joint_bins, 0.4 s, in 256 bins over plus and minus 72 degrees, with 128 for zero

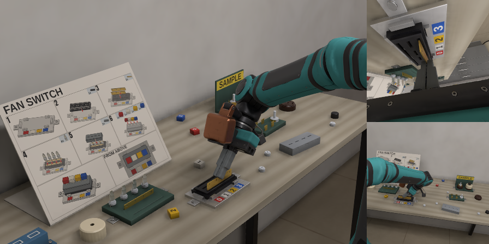R joints 34 -9 127 38 85 -127, 464 -110 53, 10 67 -74, -99 14 0, 0. Camera -122 951 715, 50 -77 -39, -84 -54 -3

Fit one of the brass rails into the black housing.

128 129 129 128 127 127 1
